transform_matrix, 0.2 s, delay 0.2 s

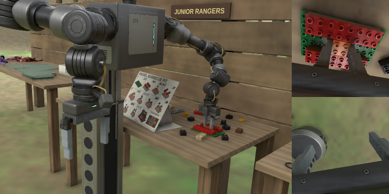R 395 -596 252, 0 0 -100, 0 -100 0, 110. L 318 367 27, 1 1 -100, 98 -21 0, 31. Base. Camera 896 -1068 541, -56 80 -23, 82 58 3
right matrix: 1.000 -0.004 -0.001 0.395 -0.004 -1.000 0.003 -0.596 -0.001 -0.003 -1.000 0.252; gripper: 0.110
left matrix: 0.207 0.978 0.005 0.318 0.978 -0.207 0.006 0.367 0.007 0.004 -1.000 0.027; gripper: 0.031
base: 0.000 0.000 0.000

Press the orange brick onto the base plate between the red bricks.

right matrix: 1.000 -0.004 -0.002 0.397 -0.004 -1.000 0.001 -0.594 -0.002 -0.001 -1.000 0.253
left matrix: 0.207 0.978 0.000 0.318 0.978 -0.207 -0.001 0.367 -0.001 0.000 -1.000 0.027; gripper: 0.046
